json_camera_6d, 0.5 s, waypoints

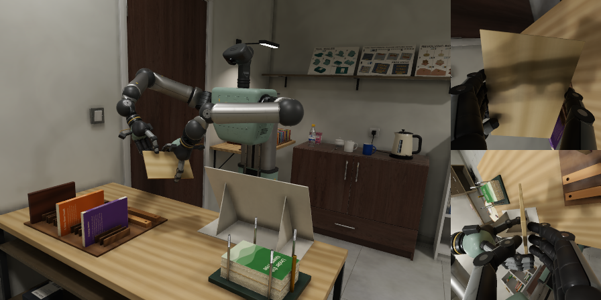R -291 10 1304, 56 81 -18, -53 52 68, 9, tips 0 -15 144, 23 12 147, 0 12 146, -23 12 147. L -219 59 1310, -48 57 67, 32 82 -47, 124, tips 0 74 145, 23 -68 147, 0 -68 147, -23 -69 147. Base. Camera 592, 4 -98 -21
{"right": {"position": [-0.291, 0.010, 1.304], "rotation": [-0.639, 0.283, -0.715, -0.527, 0.515, 0.676], "gripper": 0.009, "thumb": [0.000, -0.015, 0.144], "index": [0.023, 0.012, 0.147], "middle": [0.000, 0.012, 0.146], "ring": [-0.023, 0.012, 0.147]}, "left": {"position": [-0.219, 0.059, 1.310], "rotation": [0.819, 0.015, 0.574, 0.317, 0.821, -0.474], "gripper": 0.124, "thumb": [0.000, 0.074, 0.145], "index": [0.023, -0.068, 0.147], "middle": [0.000, -0.068, 0.147], "ring": [-0.023, -0.069, 0.147]}, "base": [0.000, 0.000, 0.000]}

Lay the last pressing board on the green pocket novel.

{"right": {"position": [-0.331, -0.008, 1.309], "rotation": [-0.800, 0.334, -0.498, -0.308, 0.483, 0.820], "gripper": 0.020, "thumb": [0.000, -0.019, 0.145], "index": [0.023, 0.018, 0.147], "middle": [0.000, 0.019, 0.146], "ring": [-0.023, 0.018, 0.147]}, "left": {"position": [-0.195, 0.087, 1.249], "rotation": [0.895, 0.084, 0.438, 0.226, 0.760, -0.609], "gripper": 0.110, "thumb": [0.000, 0.042, 0.151], "index": [0.023, -0.050, 0.151], "middle": [0.000, -0.047, 0.151], "ring": [-0.023, -0.049, 0.151]}, "base": [0.000, 0.000, 0.000]}
